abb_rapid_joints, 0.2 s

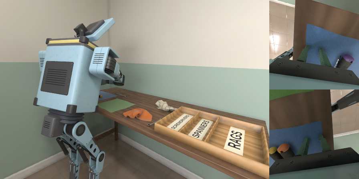R joints 83 -9 -96 99 65 -92 37, 256 130 854, -1 0 -100, -95 30 1, 36. L joints 106 71 -118 130 69 -68 -44, 322 319 853, 0 0 -100, 95 -31 0, 35. Torso joints 468. Base. Camera -687 -756 1246, 90 38 -22, 40 -92 2
T_ROB_R: MoveAbsJ [82.9,-9.0,-96.2,99.0,65.0,-91.8,36.5], vmax, fine, tool0;
T_ROB_R: g_MoveTo 35.8;
T_ROB_L: MoveAbsJ [106.4,70.8,-118.4,130.3,68.8,-68.0,-44.0], vmax, fine, tool0;
T_ROB_L: g_MoveTo 34.9;
Set_torso [467.7];
Set_base [0.0,0.0,0.0];

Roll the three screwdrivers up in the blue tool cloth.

T_ROB_R: MoveAbsJ [82.6,-9.0,-96.5,98.6,64.8,-91.5,36.3], vmax, fine, tool0;
T_ROB_L: MoveAbsJ [105.9,70.5,-118.6,129.8,68.4,-67.5,-44.0], vmax, fine, tool0;
Set_base [0.1,-0.1,0.0];
